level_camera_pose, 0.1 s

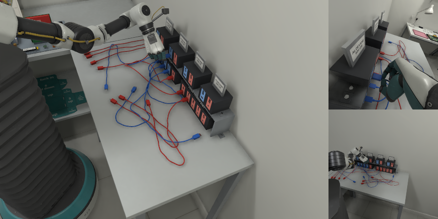R 36 711 948, 32 93 15, 28 6 -96, 0, tips 15 38 106, 19 52 108, 6 45 63, -11 43 56, -22 42 51. Base. Camera 825, 4 75 66, 100 -6 0
R509678487532593515528506404000t500500500i500500500m500500500r500500500l500500500 B500500500

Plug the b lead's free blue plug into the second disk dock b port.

R512676489533593516528506404000t503511494i502489493
